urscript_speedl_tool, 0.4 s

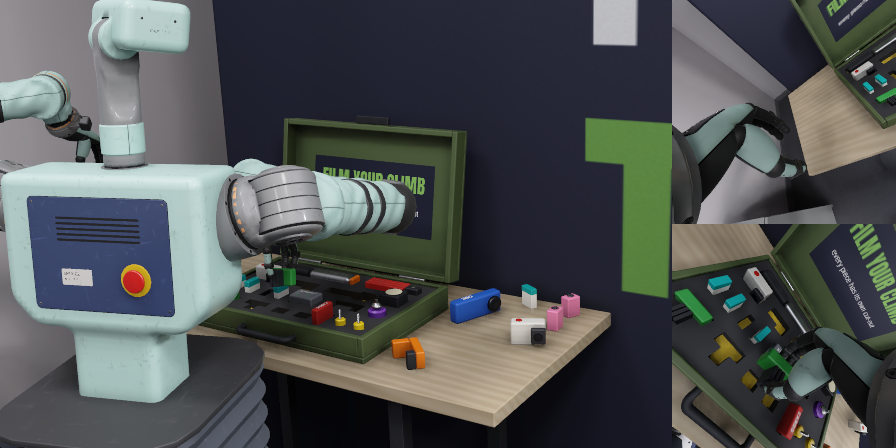R -152 660 1920, -4 97 -22, 53 21 82, 35, tips 13 15 104, 18 63 105, 3 63 105. L -503 470 1994, 0 100 0, -33 0 -94, 44, tips 13 -11 105, 18 -68 106, 3 -68 106. Base. Camera 780, -2 29 96, 100 6 0

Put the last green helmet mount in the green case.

speedl(in_tool([0.139, -0.004, 0.039, 0.05, 0.00, 0.10]), a=5) # right
rq_move(191) # right
set_thumb([0.000, 0.000, 0.000]) # right
set_index([0.000, 0.000, 0.000]) # right
set_middle([0.000, 0.000, 0.000]) # right
speedl(in_tool([-0.001, 0.000, 0.000, 0.00, 0.00, 0.00]), a=5) # left
rq_move(114) # left
set_thumb([0.000, 0.000, 0.000]) # left
set_index([0.000, 0.000, 0.000]) # left
set_middle([0.000, 0.000, 0.000]) # left
set_base([0.000, 0.000, 0.000])
